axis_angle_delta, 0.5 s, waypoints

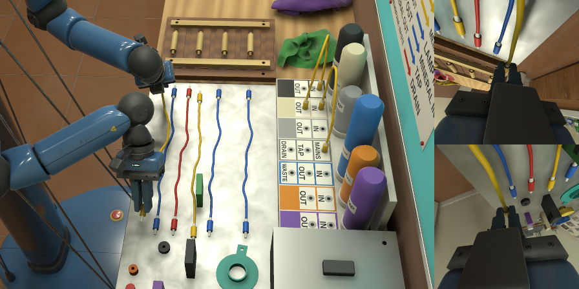R 308 -191 67, 4 -52 -86, 99 -11 11, 12. L 299 198 54, 2 53 -84, -98 -17 -13, 12. Base. Camera 528 -812 1111, -5 61 -79, 100 6 -2

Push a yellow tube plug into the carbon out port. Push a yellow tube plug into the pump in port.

right position: 7.8 3.5 5.0; rotation: 0.68 -0.50 -0.54 27.7; gripper: 0.0
left position: 7.0 -0.6 4.0; rotation: -0.54 -0.60 0.59 30.7; gripper: 0.0
base: 0.0 0.0 0.0
